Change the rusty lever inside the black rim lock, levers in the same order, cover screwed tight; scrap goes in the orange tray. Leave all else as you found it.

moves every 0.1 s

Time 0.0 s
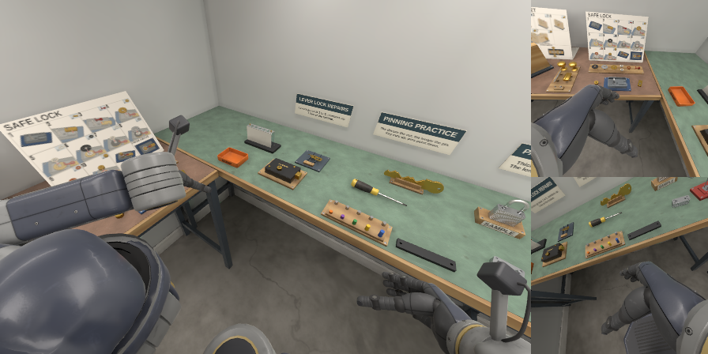C540 R554601293435560548575541551096t515488623i521606624m504606625r487607622l472604602e494581259 L451584347528578556594492466096t515512623i521394624m504394625r487393622l472396602e389555291 E530540

R500500499 L501499498
R500498499 L501498498
R501494498e500494500 L500494499e500495499
R501488498e500488500 L500488499e499489499
R501483498e499483499 L500482498e500483499
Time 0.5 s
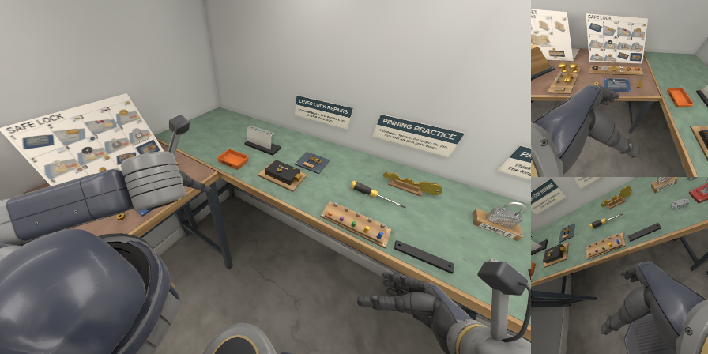C540 R554601293435560547576542551096t515488623i521606624m504606625r487607622l472604602e494582259 L451584347528578556594492466096t515512623i521394624m504394625r487393622l472396602e389556291 E530540

R500479498e499480499 L501478498e500480499
R500475499e500478501 L501474498e500478500
R500475499e501479502 L500475499e500480500
R501480499e500481500 L500479499e500482500
R501480499e500480500 L500479498e500481499
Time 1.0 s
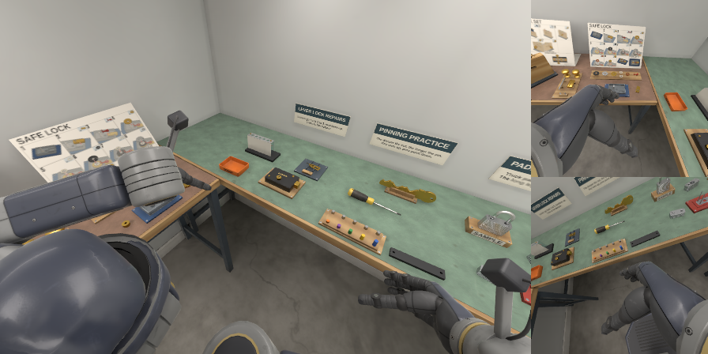C540 R554600293435560547576542551096t515488623i521606624m504606625r487607622l472604602e495581260 L451582347528578556594492466096t515512623i521394624m504394625r487393622l472396602e390555291 E530540

R500480498e500480499 L501480498e500480499
R500479498e500481499 L501480498e500481499
R500480498e499481499 L501480498e500481500
R501482499e499481499 L500481498e500482499
R501481499e500480499 L500480499e500481499
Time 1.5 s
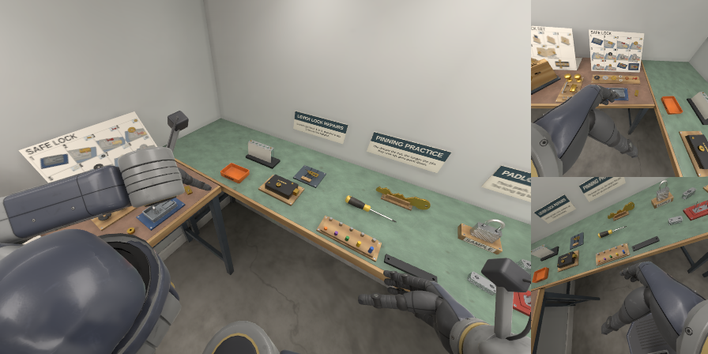C540 R554599293435560547576542551096t515488623i521606624m504606625r487607622l472604602e495581260 L451582347527578556594492466096t515512623i521394624m504394625r487393622l472396602e390555291 E530540

R501479498e500479499 L501479499e500480499
R500477498e499478499 L501477498e500478500
R500478498e499479499 L501478498e500479499
R500480499e499480499 L500479498e500481499
R501482499e500481499 L500481498e500482499
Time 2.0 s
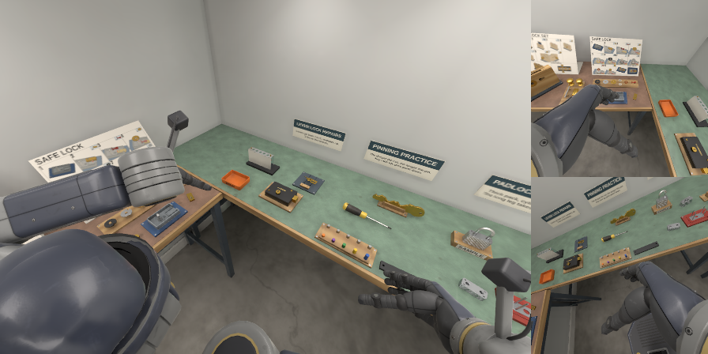C540 R554599294435560547575542551096t515488623i521606624m504606625r487607622l472604602e495581260 L451582347528578556594492466096t515512623i521394624m504394625r487393622l472396602e390555291 E530540

R501480498e500480499 L500480498e500481499
R501478498e500478499 L501478499e500479499
R500479498e499478498 L501478498e500479499
R500483498e498481497 L501482498e500481499
R501489498e498485496 L500488498e499486498
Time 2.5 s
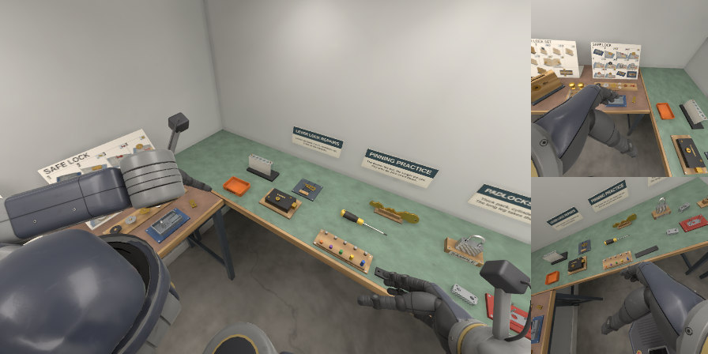C540 R554600293435560547575542551096t515488623i521606624m504606625r487607622l472604602e494581260 L451583347528578556594492466096t515512623i521394624m504394625r487393622l472396602e390555291 E530540

R501495499 L500494498e498493497
R500498499
hold
hold
hold
hold
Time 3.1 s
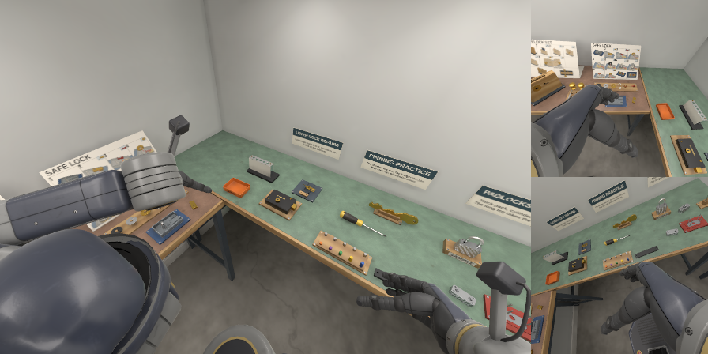C540 R554601293435560547575542551096t515488623i521606624m504606625r487607622l472604602e494581259 L451584347528578556594492466096t515512623i521394624m504394625r487393622l472396602e389555291 E530540

B502502500
B508507498
B516514497
L500501503 B524521496
B531527494
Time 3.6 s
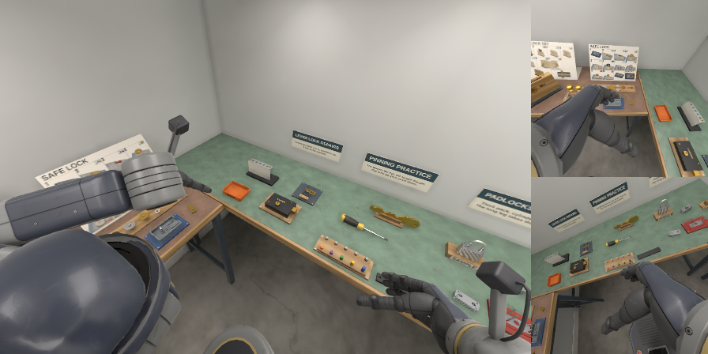C540 R553601294435559548575541551096t515488623i521606624m504606625r487607622l472604602e494581261 L450583348527578557594492466096t515512623i521394624m504394625r487393622l472396602e389555293 E530540

B537532493
B541536492
B545539491
B548541491
B550543491
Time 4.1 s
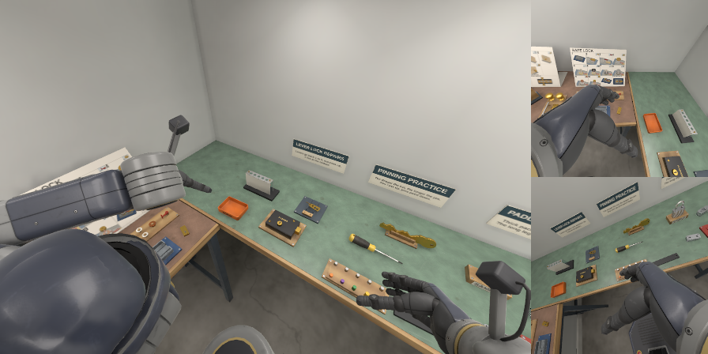C540 R553601294435560548576541551096t515488623i521606624m504606625r487607622l472604602e494581259 L451584347528578556594492466096t515512623i521394624m504394625r487393622l472396602e390555291 E530540

B551544490
B551544490
B550543491
B547540491
B542537492
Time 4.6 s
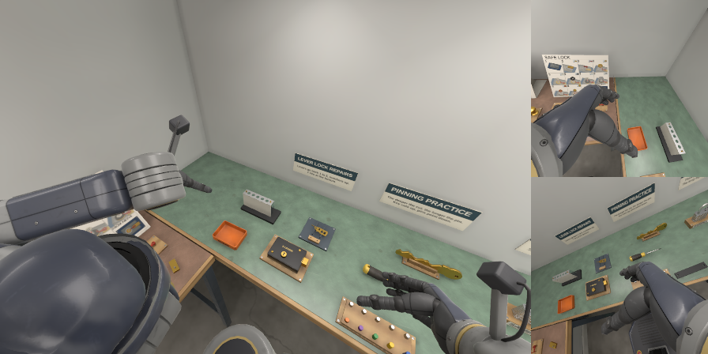C541 R554601293435560547576542551096t515488623i521606624m504606625r487607622l472604602e495581258 L451584347528578556594492466096t515512623i521394624m504394625r487393622l472396602e390554290 E530540

B537533493
B532528494
B526522495
B519516496
B512510498
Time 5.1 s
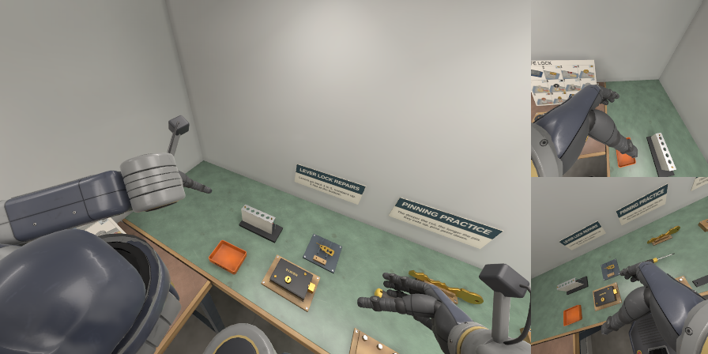C541 R554601293435560547576542551096t515488623i521606624m504606625r487607622l472604602e495581258 L451584346528578556594492466096t515512623i521394624m504394625r487393622l472396602e390554289 E530540

hold
hold
hold
hold
hold
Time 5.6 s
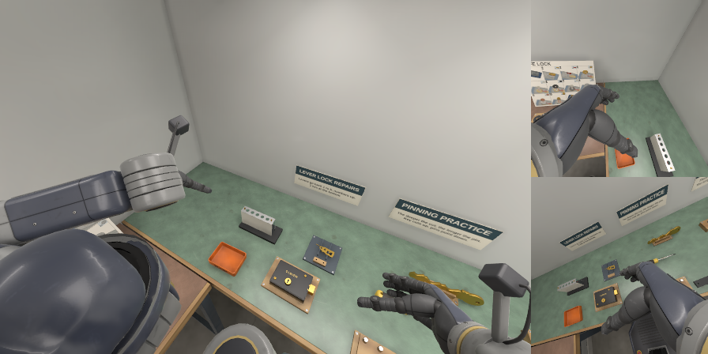C540 R554601293435560548576541551096t515488623i521606624m504606625r487607622l472604602e494581260 L451583347527578556594492466096t515512623i521394624m504394625r487393622l472396602e389555292 E530540

hold
hold
hold
hold
hold
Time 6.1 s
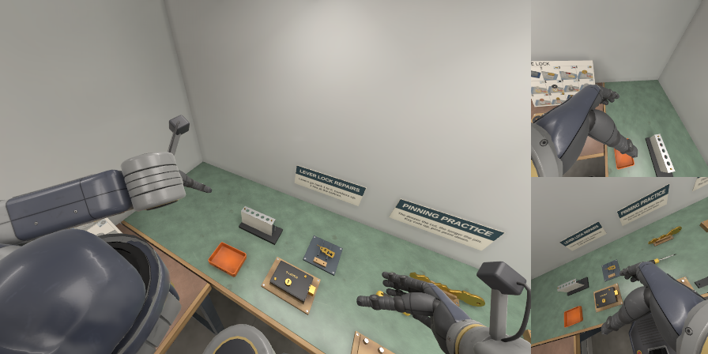C540 R554601293435560547575542551096t515488623i521606624m504606625r487607622l472604602e494581259 L451584347528578556594492466096t515512623i521394624m504394625r487393622l472396602e389555290 E530540

E497502
E479514
E449534
E421552
E408561
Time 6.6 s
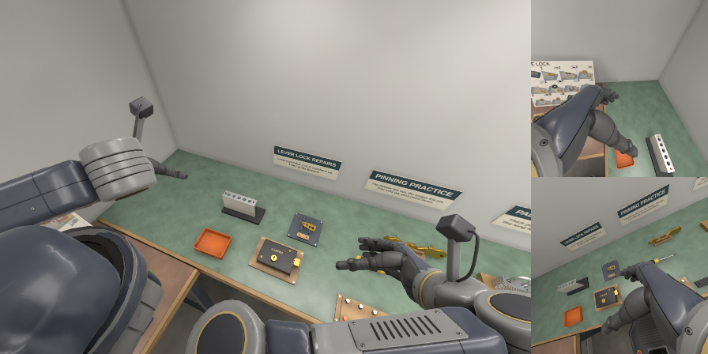C547 R542599303428560536566542563096t515488623i521606624m504606625r487607622l472604602e490579259 L432582339518578560598492482096t515512623i521394624m504394625r487393622l472396602e381553272 E520547

E417555
E445536
hold
hold
hold
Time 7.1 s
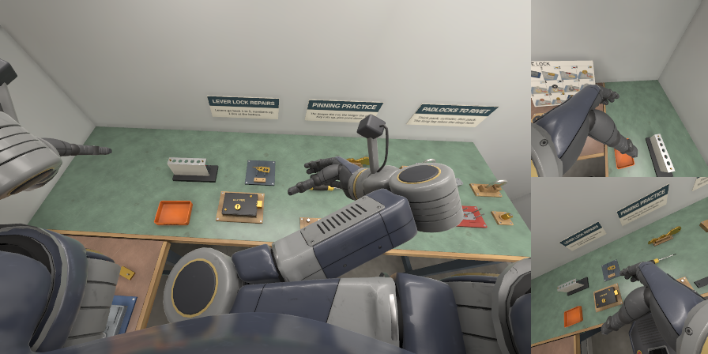C558 R521596316421560513545542579096t515488623i521606624m504606625r487607622l472604602e483576258 L404579317499578563599492511096t515512623i521394624m504394625r487393622l472396602e375550240 E503558

hold
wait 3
Li499500500m500507500r500502500
Li497500500m500533494r500520501l501508504
Li495500500m501555473r501552487l503537506
Lm502549457r502561457l507561486
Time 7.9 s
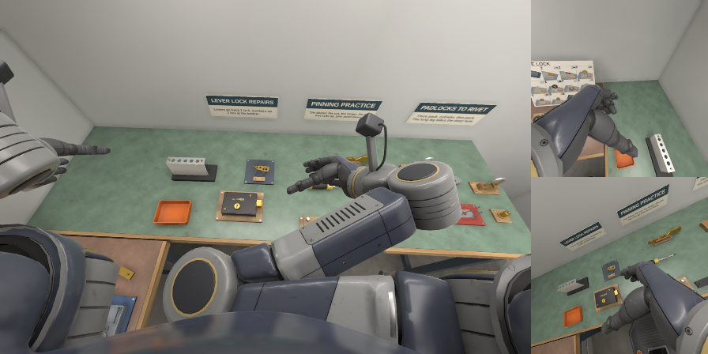C558 R520596316421560513545542579096t515488623i521606624m504606625r487607622l472604602e483576258 L404579317499578563599492511079t515512623i517395624m505442608r488435615l474423609e375550239 E503558

Li497500500m502526462r502540448l506552460
Lr502512463l504525456
Lm500503492r501501488l500503472
Lm500500494r500500498l500500492
Lm500500496r500500498l501500498
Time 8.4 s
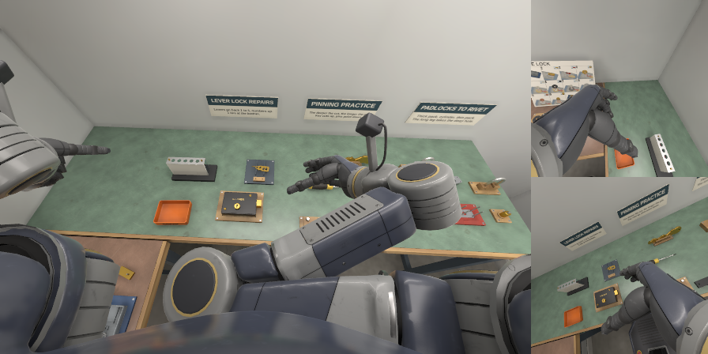C558 R520596316421560513545542579096t515488623i521606624m504606625r487607622l472604602e483576258 L404579317499578563599492511072t515512623i515395624m506457575r490460569l479462562e375550239 E503558

R502500500501499500500 Lr500499497l501500498
R504500504503498498500 Lr500500498
R508500508506497496500e502500509 Lr500500498
R512499513509495495500e502499517 Lr500500499
R516499517512493493500e506500525
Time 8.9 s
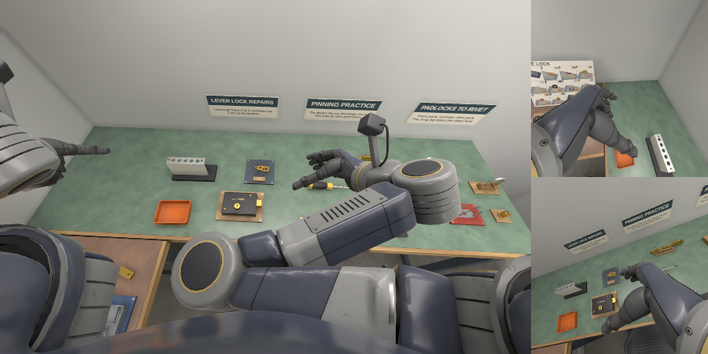C558 R524596321424563515541530586096t515488623i521606624m504606625r487607622l472604602e484576264 L404579317499578563599492511072t515512623i515395624m506457574r490460566l479461560e375550239 E503558

R521500521515492491500e508502529
R526500524518493488500e512501530
R532499525520493486500e515502534
R538499524522494483500e520503536
R544500523523496481500e522502536
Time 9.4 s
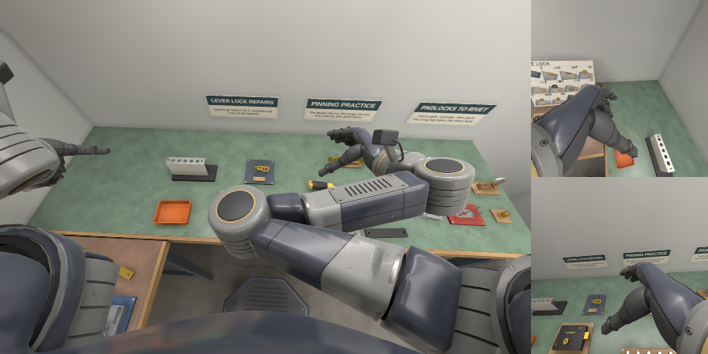C558 R541597335439573530531487594096t515488623i521606624m504606625r487607622l472604602e492578282 L404579317499578563599492511072t515512623i515395624m506457574r490460566l479461560e375550239 E503558

R550500522522498479500e525502536
R554499519522501478500e528503534
R556499514521503477500e529502531
R556498509519505476500e530501528
R555497504517507477500e529501524
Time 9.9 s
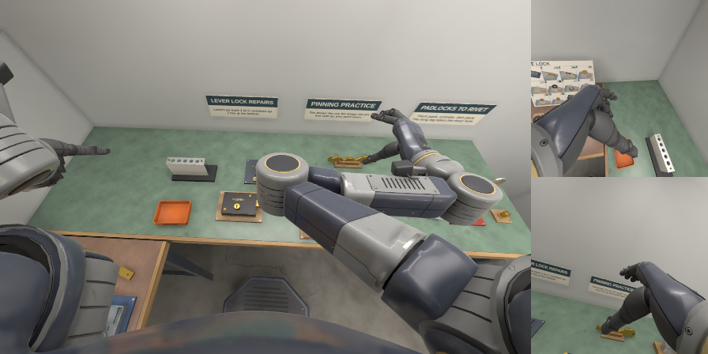C558 R571596345474575561519442579096t515488623i521606624m504606625r487607622l472604602e507579300 L404579317499578563599492511072t515512623i515395624m506457574r490460566l479461560e375550239 E503558

R552498500515508478500e528501521
R546498497512508480500e525502516
R539497495509508484500e521502512
R530497495506507488500e516499509
R520499495504505492500e510499506
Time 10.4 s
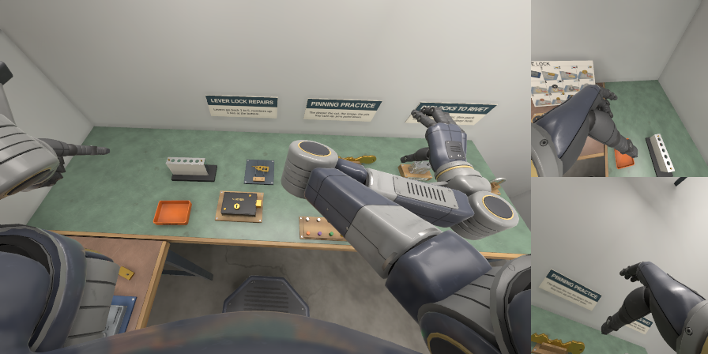C558 R593595345505565575508424565096t515488623i521606624m504606625r487607622l472604602e520580309 L404579317499578563599492511072t515512623i515395624m506457574r490460566l479461560e375550238 E503558

R511499497502503495500e505500502
hold
hold
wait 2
R501500498
hold
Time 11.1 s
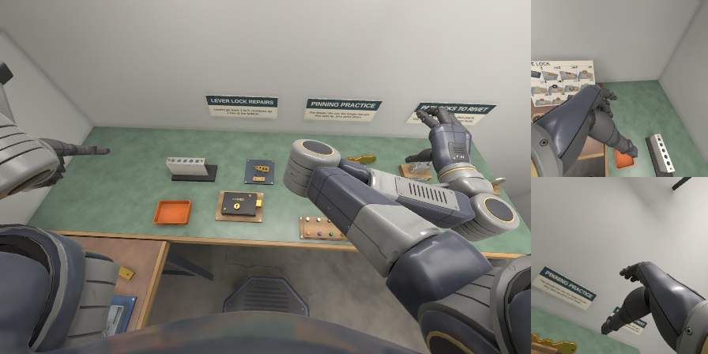C558 R595595344508564576506424564096t515488623i521606624m504606625r487607622l472604602e522580310 L404579317499578563599492511072t515512623i515395624m506457574r490460566l479461560e375550239 E503558

R502500497
hold
hold
hold
Rt500506501i500494501m500493500r500493500l500495503 Lt500494501i500511501
Rt500512501i500488501m500488500r500488500l500491505 Lt500488501i500516500
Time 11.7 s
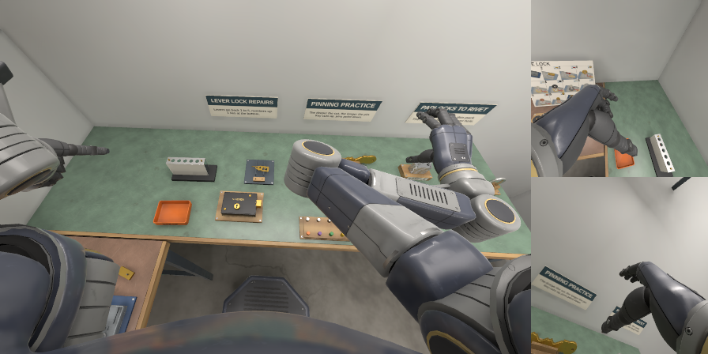C558 R595595344508565576507424564095t515492624i521601625m504602625r488602622l472601604e522580310 L404579317499578563599492511064t515508624i515402625m506457574r490460566l479461560e375550239 E503558

Rt500512501i500486501m500488500r500488500l501491504 Lt500488501i500515496
Rt500512500i500489500m500488500r500488500l501490504 Lt500489498i500514486
Rt500512500i500489500m500488500r500488500l500492503 Lt500489492i501512484
Rt500512500i500489500m500488500r500488500l500490502 Lt500487483i501510488
Rt500507500i500498500m500499500r500495500l500494501 Lt500490485i501509496
